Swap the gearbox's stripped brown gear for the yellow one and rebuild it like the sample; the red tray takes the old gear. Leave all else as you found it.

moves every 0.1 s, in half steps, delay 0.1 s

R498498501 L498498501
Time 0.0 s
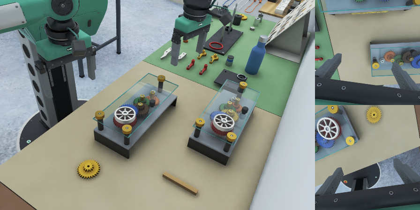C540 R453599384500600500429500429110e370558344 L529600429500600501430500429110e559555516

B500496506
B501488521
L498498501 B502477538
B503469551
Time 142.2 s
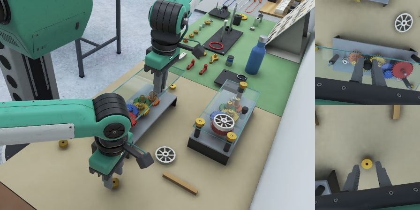C540 R483640345501600500457501410034e393574323 L507614402500600501448501415017e534562490

L484518482
L495512496
hold
hold
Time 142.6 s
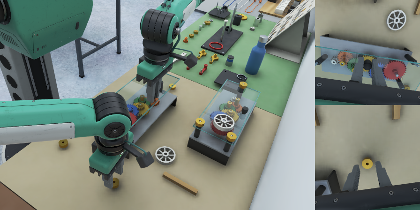C540 R484640345501600500457500410034e393574323 L505618399500600500448500415017e533563487

R498498501500498500500
hold
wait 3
R501496504
hold
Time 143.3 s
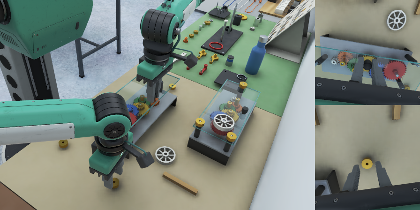C540 R484640345501600500458501409034e393574323 L505618399500600500448500415017e533563487

hold
hold
L500502503
L501510504
L501518504
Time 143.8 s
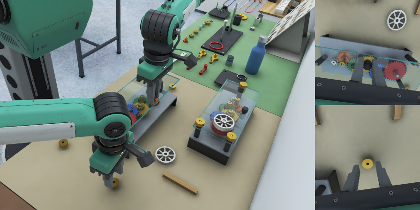C540 R484639345501600500458501409034e393574323 L505618399500600500448500415017e533563487

L500522503
L498522501
L498520501
L500510503
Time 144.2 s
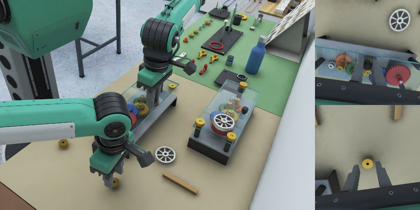C540 R484639345501600500458501409034e393574323 L505623399500600501448500415017e533566488

hold
hold
hold
L498500504500500500513
hold
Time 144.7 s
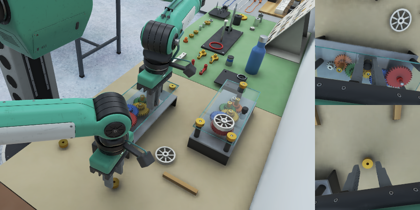C540 R484639345501600500458501409034e393574323 L505624399499600501448500415017e533567488

hold
hold
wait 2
L498472501
L501450509500500500505
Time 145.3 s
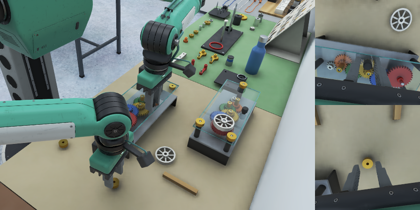C540 R484639345501600500458501409034e393574323 L505624399499600501448500415030e533567488

L513456540500496500500e513476535
L527474576500492500500e524482569
L535488598500488500500
L537496604500488500500
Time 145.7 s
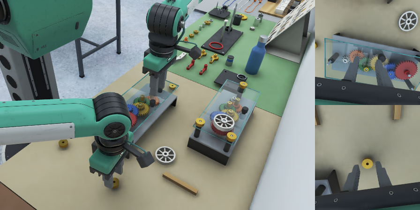C540 R484639345501600500458501409034e393574323 L510616413500600501453500412035e538562501

L537498604500488500500
L537500604500488500500
L537504604500488500500e509502609
L537512601500490500500
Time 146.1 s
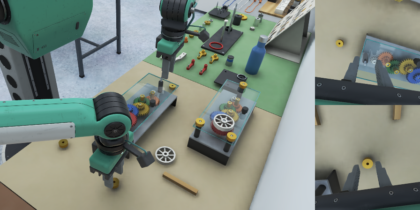C540 R484639345501600500458501409034e393574323 L517617432500600500460500408035e541564519

L532536590501490502500
L526564575503488500500
L517582552502488499500
L510584527500490500500
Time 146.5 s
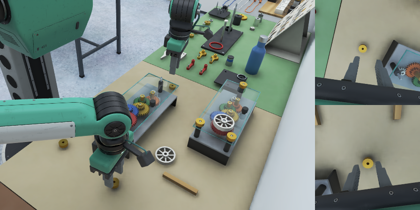C540 R484639345501600500458500409034e393574323 L524629451500600500469500405035e541570542

L504570512500494500500e499530508
L501546504500496500500
L497522502
L498504501
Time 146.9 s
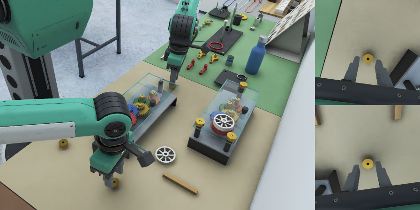C540 R484639345501600500458500409034e393574323 L525641452499600500472500404035e540575543

hold
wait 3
L497498500
hold
hold
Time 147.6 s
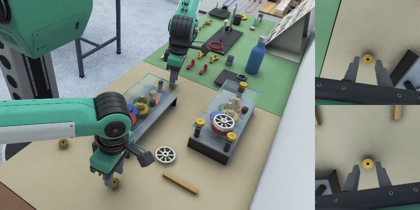C540 R484639345501600500458500409034e393574323 L525640452499600500472500404035e540575543

hold
R500512500 L498514501
R500526500 L497528500
R498530501 L498530501
R497522502 L498524501
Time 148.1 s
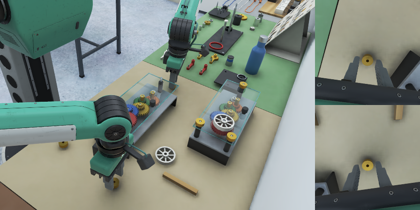C540 R484643345501600500458500409034e393576323 L524644452499600500472500404035e540578543

R498510501 L498512501
R500502503
hold
R498498501500500500465 L500498503500500500465
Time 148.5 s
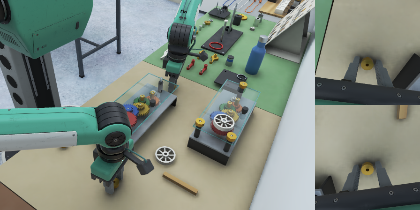C540 R484646345501600500458500409034e393577323 L524647452499600500472500404035e540578542

hold
hold
hold
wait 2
R500484503 L498484501
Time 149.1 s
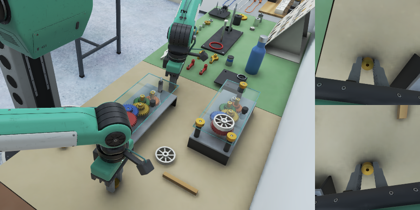C540 R484646345500600500458501409024e393577323 L525647452499600500472500404024e540578543

R500466503 L498466501500498500500
R500440503500498500500 L497436500500494500500
R499420506500496500500 L495410496500488500500e504454495
R500410510498494501500e506462501 L492396489500484500500e504466492
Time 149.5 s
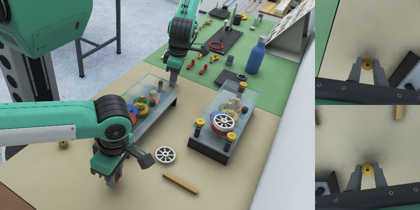C540 R484637345501600500459501409024e393573323 L524637452499600500475500403024e540572543

R502408516498494501500e508458501 L486396480500484500500e503454476
R507410527500494500500 L477406467500484500500e503446456
R509416540500494500500 L468416452500482500500e502450437
R510434559500494500500 L458446437500484500500
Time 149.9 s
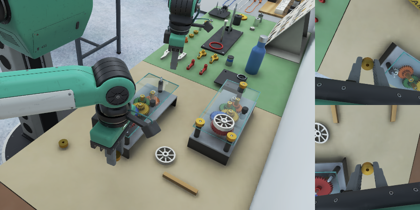C540 R485617350501600500463500407024e396564324 L521616446499600500487500401024e541562535

R514452576500494500500 L455472429500486500500
R515476580 L465496447500490500500
R515494573500496500500 L480508468500494500500
R509506555 L491510487498496501500
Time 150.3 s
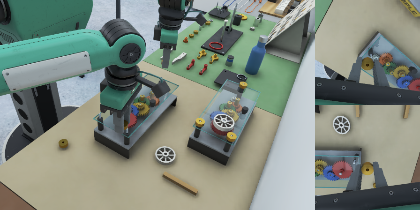C540 R488609363501600500466500406024e403562326 L513611434499600501496501400024e541560522

R506510533500498500500
R500508514
hold
R498498501
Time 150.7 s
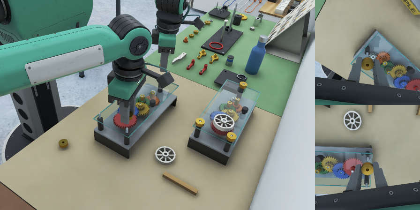C540 R490611371500600499468500405024e407562327 L512612432499600500498500400024e541561520

hold
R498500501 L500500503
R498516501e499504498 L497516502
R498530501e499508498 L494530502
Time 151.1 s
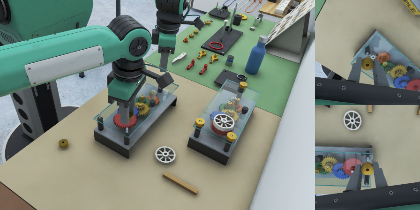C540 R489613371501600500468500405024e407563327 L512614432499600500498500400024e541561520

R498534501 L497534502
R498530501 L498530501
R498522501 L498522501
R498516501 L498516501
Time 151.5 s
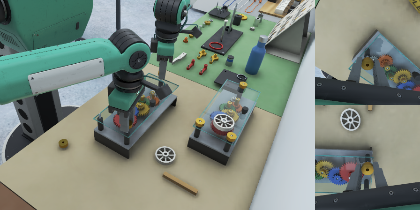C540 R490619371500600500468500405024e407565327 L512620432499600500498500400024e541565520

R498514501 L500514503
R498514501 L498514501
L498508501
hold
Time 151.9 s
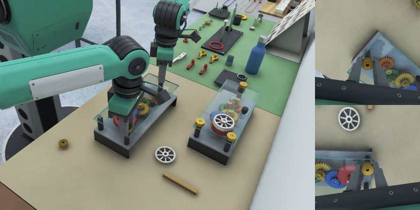C540 R489622371500600500468500405024e407567327 L512623432499600500498500400024e541567520

hold
R500500503500544500500 L498500501500546500500e499500496
R500500503500588500500 L498500501500590500500
R500500503500604500500 L498500501499606498500
R500500503500604500500 L498500501499608498500e499504496
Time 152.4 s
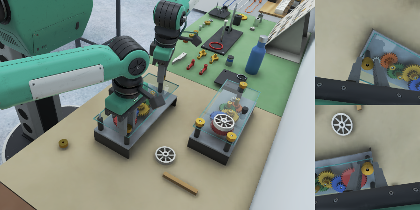C540 R489622371500600500440500420024e407566327 L512623432499600501466500406024e541567520

R500500503500604500500 L498500501500608500500
R500500503500606500500e504494502 L498500501500606500500
R500500503498606501500 L498500501500606500500e499502496
R500500503498606501500 L498500501502606499500
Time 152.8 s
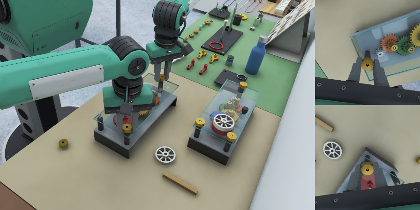C540 R489622371500600500401500487024e407566327 L512623432500600500408500460024e541568520

R500500503500606500500 L498500501500606497500
R500500503500606500500 L498500501500608500500e499502496
R500500503500604500500 L498500501500608500500
R500500503500604500500 L498500501499606498500
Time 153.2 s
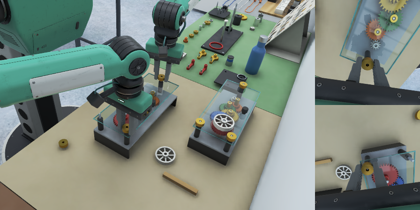C540 R489622371500600500421500562024e407565327 L512623432500600501408500539024e541567520

R500500503500606500500 L498500501499606498500
R500500503500606500500 L498500501499606498500e499498498
R500500503498606501500e507496503 L500500500499608498500
R500500503498606501500 L500500500499608498500
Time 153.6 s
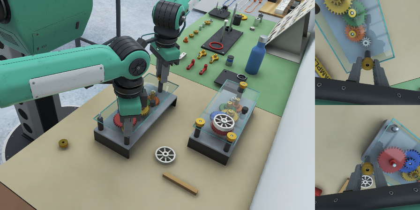C540 R489622371500600500489500599024e407565327 L512623432500600500464500593024e541568520

R500500503500606500500 L500500500499606498500
R500500503500604500500 L500500500499606498500
R500500503498604501500e504492502 L500500500499606498500
R500500503498606501500 L500500500499606498500
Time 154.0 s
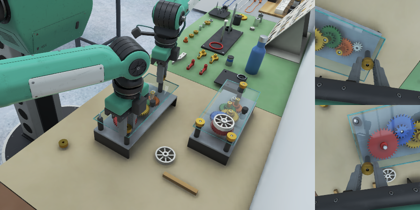C540 R489622371500600500563500578024e407564327 L512623432500600500543500590024e541568520

R500500503498606501500 L500500500500606500500
R500500503498604501500 L500500500500608500500e499500496
R500500503500604500500 L500500500499608498500
R500498503500606500500 L500500500499598498500
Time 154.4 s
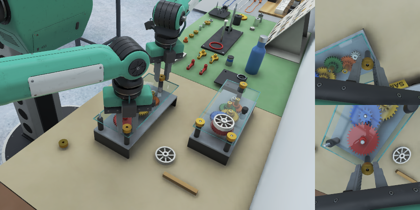C540 R489622371500600500600500499024e407563327 L512623432500600500598500521024e541569520

R500498503501606502500 L500500500500562500500
R500498503500598500500
R500498503500560500500
R500498503501520502500
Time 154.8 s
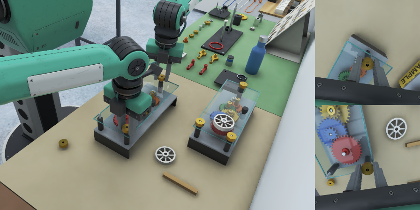C540 R489622371501600500574500432024e407563327 L512623432499600500599501484024e541569520

hold
R500498503500500500500
hold
hold
R500498503500500500510 L500500500499500498510
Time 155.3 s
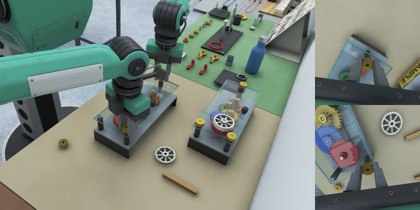C540 R489622371501600500571500429024e407563327 L512623432499600500599501484024e541569520

R500498503500500500509 L500500500499500498509
hold
L498498501500498500500
R498498501500492500500 L498496504500490500500
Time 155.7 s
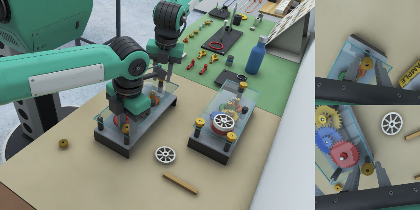C540 R490622371500600500571500429033e407563327 L512624432500600499599500484033e541569520

R498498501500452500500e504498502 L500498503500454500500
R498498501500412500500 L498498501500412500500e499496496
R498498501500394500500 L498498501500394500500
R498498501500390500500 L498498501500390500500
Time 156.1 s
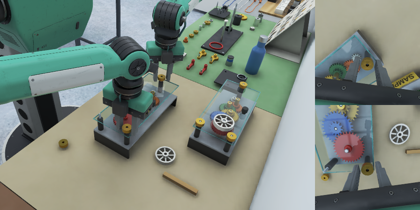C540 R489622371500600500597500477033e407562327 L512623432500600500593500538033e541569520

R498500501502390499500 L500500503500390500500e500498500
R498498501502390499500e504502502 L500498503499390498500
R498498501500390500500 L498496501499390498500
R500496503500390500500 L498498501498390501500
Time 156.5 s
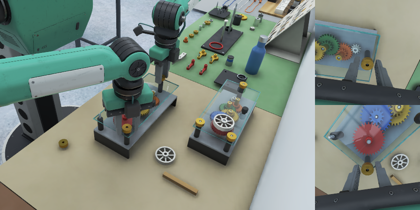C540 R489622371500600501588500548033e407563327 L512623432501600500544500590033e541568520

R498500501500390500500 L500500503498390501500
R498500501502390499500 L501500502500390500500e499494496
R498498501502392499500 L498498501500390500500
R498498501500392500500e503500500 L498498501500390500500
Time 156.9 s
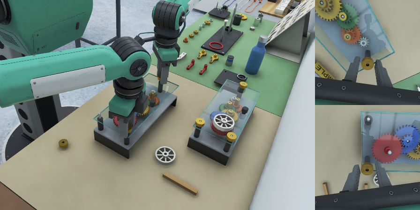C540 R489622371499600500514500599033e407565327 L512624432501600500453500588033e541568520

R498498501500390500500 L498498501498390501500
R500498503502390499500 L500498503498390501500
R500498503502390499500 L498500504500390500500e500496500
R498498501500390500500e503504500 L498500501500390500500
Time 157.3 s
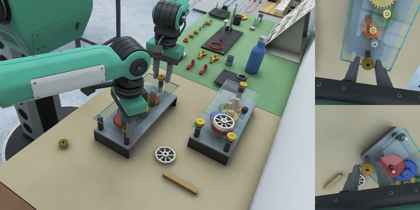C540 R489622371499600500445500583033e408565327 L512624432500600500406500535033e541568520

R498498501500390500500 L497498500500390500500
R498498501502390499500 L498496501498390501500
R498498501502390499500e500502500 L500498503498390501500
R498498501500390500500 L498498501498390501500
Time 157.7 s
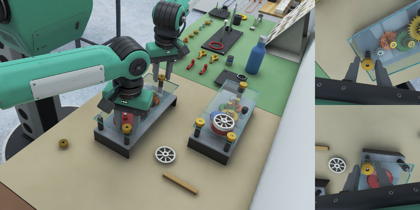C540 R489622371500600500400500504033e407566327 L512624432500600501417500445033e541567520

R500498503500390500500 L498498501500390500500e499498496
R500500503500390500500 L498498501500390500500
R498498501500390500500 L498498501498390501500e499494498
R498498501500390500500e500498500 L500500503498390501500
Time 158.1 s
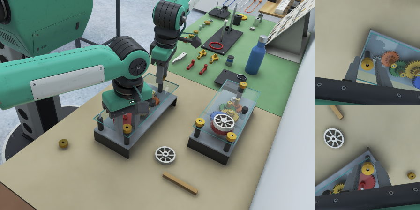C540 R489622371500600499430500429033e407567327 L512624432499600500485500401033e541566520

R498498501502392499500 L500498503500390500500
R500498503502392499500 L498498501500390500500
R498498501500390500500 L498498501498390501500
R498498501500398500500 L498500501498398501500e500498500
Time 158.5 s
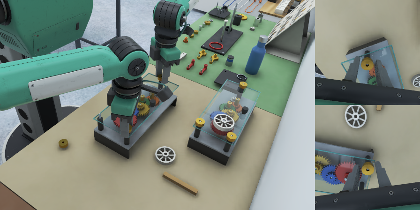C540 R489622371501600501494501400033e407567326 L512623432499600500555500416033e541566520

R500498503500436500500 L500498503500438500500
L498498501499478498500
hold
R500498500500500500467 L498498501500500500467
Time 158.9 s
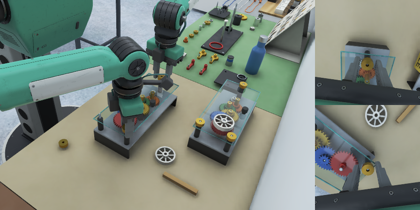C540 R489622371500600501533500405033e407567327 L512624432500600499582500443033e541565520

hold
hold
hold
R498498501500508500500 L498498501500508500500
